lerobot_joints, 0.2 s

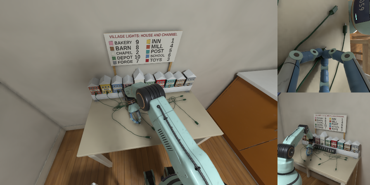R joints -19 59 66 -4 93 -125, 403 148 820, -67 -26 -70, -67 61 42, 3, tips 0 -12 144, 4 2 140, -10 8 146. Torso joints 253. Base. Camera 54 198 1503, 69 -10 -71, -14 -99 0
{"j1.pos": -19.2, "j2.pos": 59.0, "j3.pos": 65.7, "j4.pos": -3.6, "j5.pos": 92.6, "j6.pos": -125.4, "grip.pos": 2, "thumb_x.pos": 0.0, "thumb_y.pos": -11.6, "thumb_z.pos": 144.0, "index_x.pos": 3.6, "index_y.pos": 1.9, "index_z.pos": 140.5, "middle_x.pos": -9.8, "middle_y.pos": 8.2, "middle_z.pos": 145.6, "t1.pos": 252.7, "forward.pos": 0.0, "left.pos": 0.0, "turn_left.pos": 0.0}

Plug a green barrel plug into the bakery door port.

{"j1.pos": -19.3, "j2.pos": 57.6, "j3.pos": 65.4, "j4.pos": -3.5, "j5.pos": 94.2, "j6.pos": -125.5, "grip.pos": 0, "thumb_x.pos": 0.0, "thumb_y.pos": -0.6, "thumb_z.pos": 138.0, "index_x.pos": -1.4, "index_y.pos": -1.1, "index_z.pos": 137.5, "middle_x.pos": 4.2, "middle_y.pos": -5.8, "middle_z.pos": 134.6, "t1.pos": 252.7, "forward.pos": 0.0, "left.pos": 0.0, "turn_left.pos": 0.0}
